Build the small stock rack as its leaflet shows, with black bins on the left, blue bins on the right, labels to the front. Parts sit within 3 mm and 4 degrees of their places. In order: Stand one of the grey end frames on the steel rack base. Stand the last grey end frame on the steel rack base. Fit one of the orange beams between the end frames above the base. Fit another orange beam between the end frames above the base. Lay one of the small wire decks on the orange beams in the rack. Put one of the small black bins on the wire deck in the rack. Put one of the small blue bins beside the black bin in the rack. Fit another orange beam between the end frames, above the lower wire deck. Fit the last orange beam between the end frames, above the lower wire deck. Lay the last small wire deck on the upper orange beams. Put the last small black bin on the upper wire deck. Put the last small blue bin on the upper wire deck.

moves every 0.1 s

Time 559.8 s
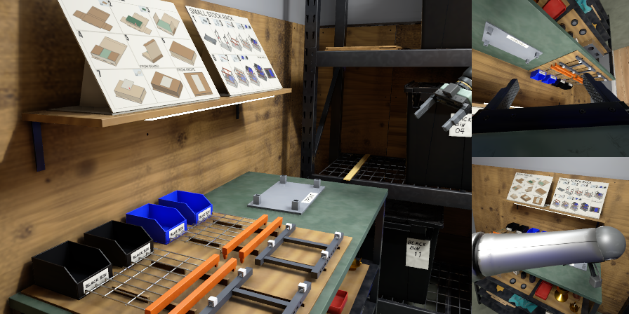C513 R648551562429570491530519407110e699529479

hold
B504500500
B515500500
B530500500
B544500501
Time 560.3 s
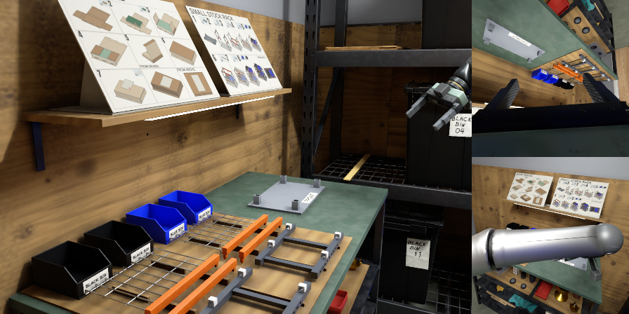C513 R641550566429570492530519407110e693529482

B553500501
B556500500
B556500500
B551500501
B543500501
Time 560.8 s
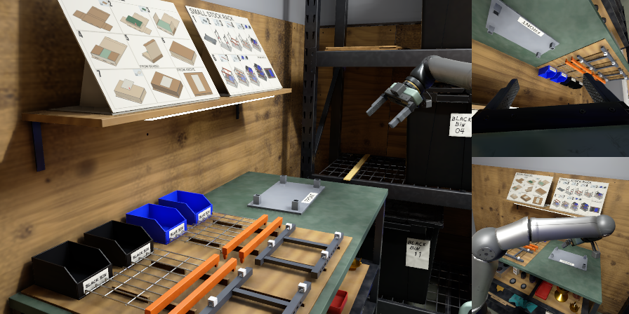C513 R613551580429570491530519407110e666529496

B530500500
B516500500
hold
hold
hold
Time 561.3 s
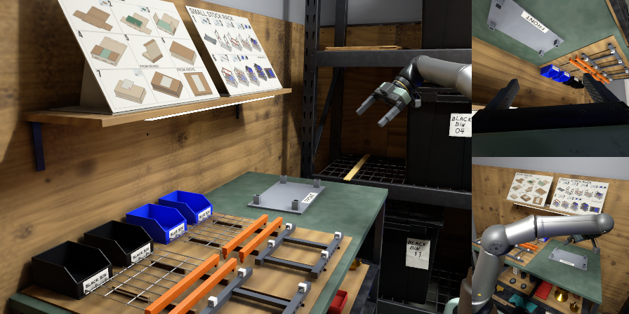C513 R608550583429570491530519407110e659529500

hold
hold
R497501502503499499500
R493502504507498498460
R489504506511497496460
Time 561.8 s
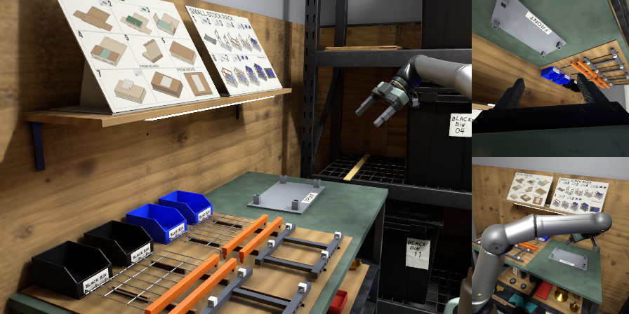C513 R606551584431572495533525409075e658529500

R486506508514496495460
R483508510516496494460
R483510512517497493460
R482512514517497493470
R480515516516498493500
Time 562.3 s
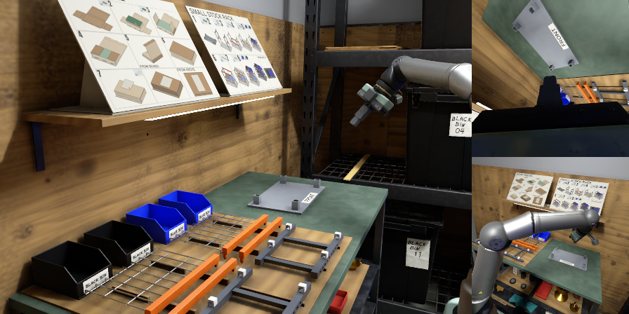C513 R597557591440579513543546423000e655528497

R478519519515499492500
R477523521515498491500
R476528525515499489500
R476530526514499488500
R478531526513499487500
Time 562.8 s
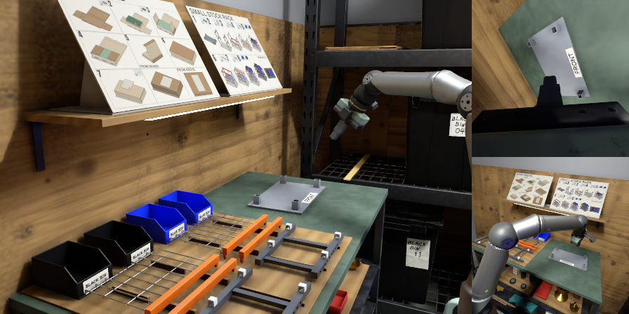C513 R584571604456583534556555439000e650530502

R481530525511500486500
R483528522509500485500
R486527521508500484500
R488525520506499483500
R489524518504499482500
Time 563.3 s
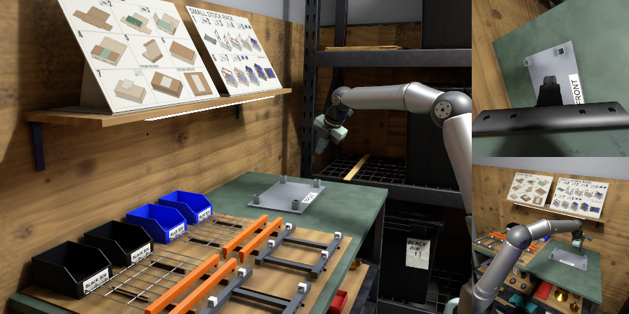C513 R575586616481587546573543447000e639536513

R491522516503499482500
R491520514502498482500
R493520514500497482500
R493519513499496483500
R493518512499496483500e475527522
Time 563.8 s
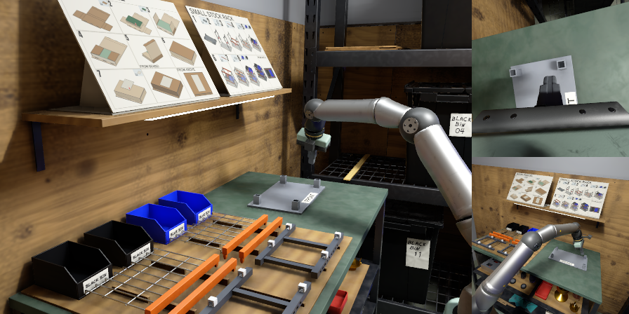C513 R571597624508588546587517453000e624547525

R493516511499496484500
R495513509499497487500
R497508506499498491500
R499504503
R500502501500500499500
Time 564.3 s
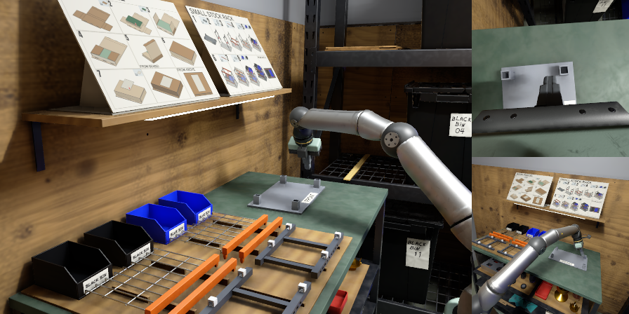C513 R569602627522587545590500456000e615558532

hold
hold
hold
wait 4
R501506502
R503514504
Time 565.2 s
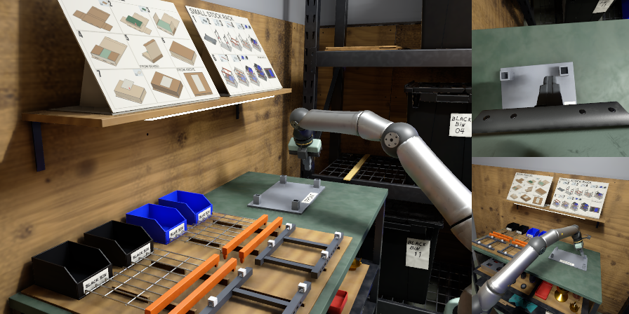C513 R569604628522587545590500456000e615559532

R504523507
R504527509
R504526509
R504520508500499500500
R503515507
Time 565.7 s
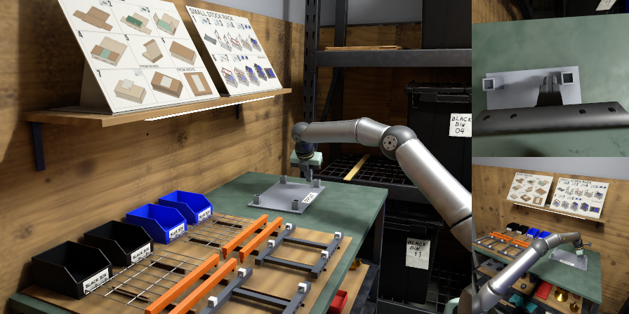C513 R572617632522587545590500457000e615561535

R503511506
R505506502
R508501498
R509499496
R510500496
